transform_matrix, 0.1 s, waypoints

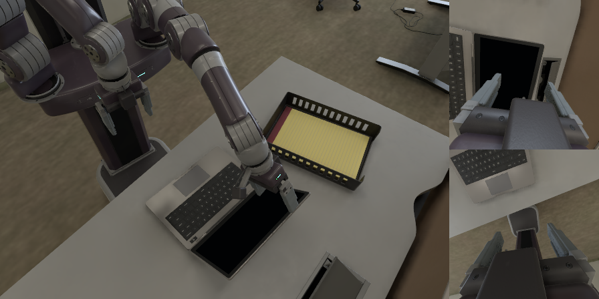R 345 -53 266, 0 0 -100, 0 -100 0, 94. L 711 128 171, 39 20 -90, 91 10 41, 94. Camera 907 -196 859, -46 37 -81, 63 78 0
right matrix: 1.000 0.001 -0.002 0.345 0.001 -1.000 -0.001 -0.053 -0.002 0.001 -1.000 0.266; gripper: 0.094
left matrix: -0.169 0.905 0.389 0.711 0.975 0.097 0.198 0.128 0.142 0.413 -0.900 0.171; gripper: 0.094

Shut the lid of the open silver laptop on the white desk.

right matrix: 1.000 0.001 -0.001 0.346 0.001 -1.000 -0.001 -0.059 -0.001 0.001 -1.000 0.266
left matrix: -0.171 0.904 0.391 0.714 0.973 0.092 0.212 0.132 0.156 0.417 -0.896 0.161
